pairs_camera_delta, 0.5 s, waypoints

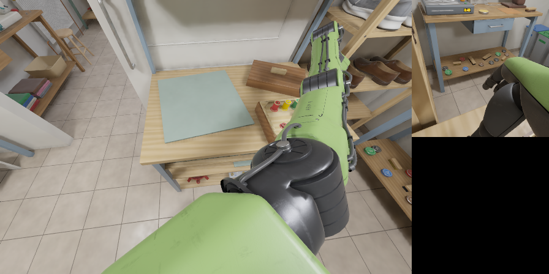R 579 -300 653, 27 16 95, 81 49 -32, 66, tips 15 -8 124, 15 102 125, 6 43 74, -10 40 66. Base. Camera 1381, 0 -53 -85

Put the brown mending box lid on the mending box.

position x=+1 y=+1 z=+0 rotation rx=-0.1 ry=+0.0 rz=+0.1 grip=-1 thumb thumb_x=+0 thumb_y=+0 thumb_z=+0 index index_x=-1 index_y=+0 index_z=+0 middle middle_x=+0 middle_y=+0 middle_z=+0 ring ring_x=+0 ring_y=+0 ring_z=+0 | base forward=+0 left=+0 turn_left=+11.0
